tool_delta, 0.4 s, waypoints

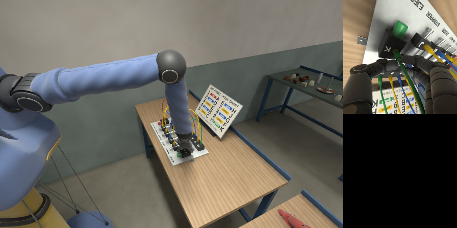R 81 916 906, 7 84 53, -74 -31 60, 5, tips 0 -15 159, 15 13 160, -15 13 160. Base. Camera 1847, -1 57 82, 100 2 0

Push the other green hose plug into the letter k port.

R500500501500500500498t500498500i500500500m500492500 B500501500
